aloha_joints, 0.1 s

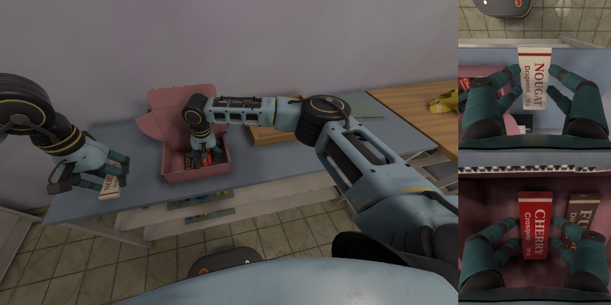R joints 85 13 -94 80 86 -84 -22, 487 -1 29, 0 0 -100, 0 100 0, 52, tips 18 -34 131, 19 34 131, -19 34 131, -19 -34 131. L joints 117 69 -103 128 -76 94 148, 370 241 160, 0 0 -100, 0 100 0, 37, tips 19 26 131, 19 -27 131, -19 -27 131, -19 26 131. Torso joints 598. Base. Camera 127 -14 511, 60 -13 -79, -21 -98 0
[2.034, 1.204, -1.801, 2.232, -1.322, 1.633, 2.586, 0.33, 0.019, 0.026, 0.131, 0.019, -0.027, 0.131, -0.019, -0.027, 0.131, -0.019, 0.026, 0.131, 1.487, 0.225, -1.636, 1.396, 1.501, -1.474, -0.389, 0.47, 0.018, -0.034, 0.131, 0.019, 0.034, 0.131, -0.019, 0.034, 0.131, -0.019, -0.034, 0.131, 0.598, 0.000, 0.000, 0.000]

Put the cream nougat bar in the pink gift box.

[2.008, 1.111, -1.801, 2.186, -1.326, 1.597, 2.625, 0.20, 0.019, 0.016, 0.128, 0.019, -0.010, 0.127, -0.019, -0.010, 0.126, -0.019, 0.010, 0.126, 1.525, 0.231, -1.603, 1.407, 1.531, -1.520, -0.389, 0.47, 0.018, -0.035, 0.131, 0.019, 0.034, 0.131, -0.019, 0.034, 0.131, -0.019, -0.034, 0.131, 0.599, 0.000, 0.000, 0.000]
